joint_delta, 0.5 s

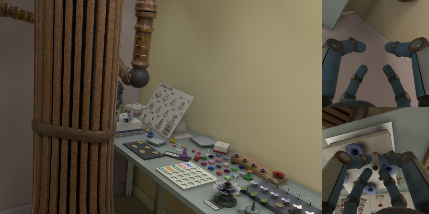R joints -33 -3 -2 100 0 -97 48, 435 5 139, 0 0 -100, 97 -23 0, 27, tips 0 -23 179, 23 0 179, 0 24 179, -24 0 179. L joints 88 73 -117 122 60 -78 82, 456 423 322, 0 0 -100, -77 -64 0, 60, tips 0 40 179, 40 0 179, 0 -40 178, -39 0 179. Torso joints 705. Base. Camera -1518 -606 709, 96 15 -25, 18 -98 10

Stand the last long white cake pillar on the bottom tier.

R503594496440503465501504t500498500i502500500m500502500r498500500 L500500500499500500499501t500500500i500500500m500499500r499500500 B500500500
